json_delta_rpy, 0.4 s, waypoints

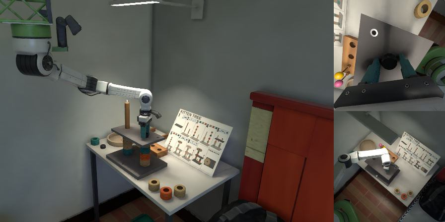R 851 115 950, -1 -1 -100, -63 -77 1, 52. Base. Camera 426 -1164 1541, 38 87 -31, 92 -39 4

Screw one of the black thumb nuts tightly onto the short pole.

{"arm": {"position": {"x": -0.7, "y": 0.1, "z": 0.6}, "rotation": {"roll": 0.5, "pitch": -0.1, "yaw": -0.1}, "grip": 0.31}, "base": {"forward": -0.1, "left": 0.0, "turn_left": 0.0}}
